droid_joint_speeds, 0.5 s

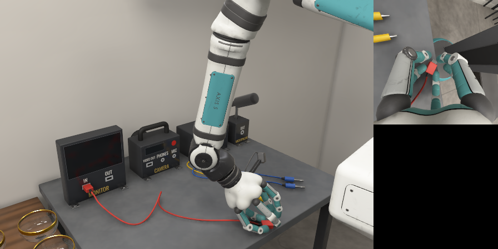R joints -9 63 105 150 -53 99, 385 -48 30, -48 -48 -73, -52 83 -21, 41, tips 0 -28 147, 15 -5 147, 16 21 147, -18 25 147, -29 -10 146. Torso joints 811. Base. Camera 34 603 573, 66 -65 -38, -70 -71 1

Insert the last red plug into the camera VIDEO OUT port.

[0.00, 0.00, 0.00, 0.00, 0.00, 0.00, 0.86, 0.000, 0.000, 0.000, 0.000, 0.000, 0.000, 0.000, 0.000, 0.000, 0.013, -0.020, 0.002, 0.033, 0.018, 0.003, 0.000, 0.000, 0.000, 0.000]
